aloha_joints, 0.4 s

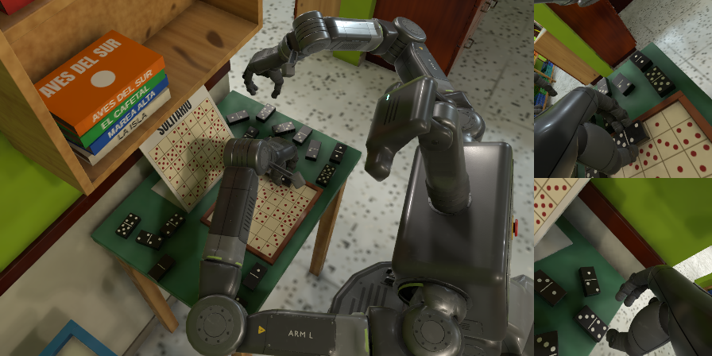R joints 105 63 -58 114 69 -89 45, 582 -291 70, 0 0 -100, 100 0 0, 39, tips 15 20 124, 24 74 125, 7 74 125, -10 40 66, -21 39 60. L joints 110 18 -75 101 104 -67 -22, 463 -91 27, -2 -6 -100, 21 98 -6, 23, tips 16 -27 125, 23 -65 126, 7 -66 125, -10 -43 56, -22 -42 51. Torso joints 55. Base. Camera 301 473 877, 19 -53 -83, -94 -34 0
[1.923, 0.316, -1.307, 1.756, 1.809, -1.162, -0.376, 0.24, 0.016, -0.027, 0.125, 0.023, -0.065, 0.126, 0.007, -0.066, 0.125, -0.010, -0.043, 0.056, -0.022, -0.042, 0.051, 1.832, 1.099, -1.007, 1.986, 1.197, -1.551, 0.793, 0.41, 0.015, 0.020, 0.124, 0.024, 0.074, 0.125, 0.007, 0.074, 0.125, -0.010, 0.040, 0.066, -0.021, 0.039, 0.060, 0.055, 0.000, 0.000, 0.000]

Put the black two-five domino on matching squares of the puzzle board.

[1.926, 0.312, -1.306, 1.754, 1.808, -1.162, -0.373, 0.27, 0.016, -0.026, 0.125, 0.023, -0.067, 0.126, 0.007, -0.068, 0.125, -0.010, -0.043, 0.056, -0.021, -0.041, 0.051, 1.832, 1.098, -1.007, 1.986, 1.197, -1.550, 0.793, 0.41, 0.015, 0.020, 0.124, 0.024, 0.073, 0.125, 0.006, 0.074, 0.125, -0.010, 0.040, 0.067, -0.022, 0.040, 0.060, 0.055, 0.000, 0.000, 0.000]
